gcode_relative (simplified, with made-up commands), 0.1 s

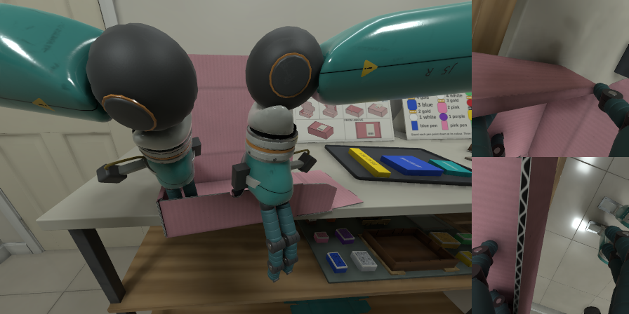R 407 -33 826, 11 6 -99, -90 -42 -13, 126, tips 0 -73 145, 12 71 146, -12 71 147. L 478 113 869, 60 20 -77, 66 42 62, 91, tips 0 60 144, 12 -47 147, -12 -50 147. Base. Head 0 25. Camera 197 -1 1053, 91 0 -42, 0 -100 0

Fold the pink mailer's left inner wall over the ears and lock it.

T1 G91 G1 X0.0 Y0.0 Z0.0 A0.0 B0.0 C0.0 S112.2
T2 G91 G1 X-0.3 Y0.5 Z0.7 A0.5 B0.4 C-0.2 S76.5
T2 M100 (thumb) 0.0 -1.7 -0.6
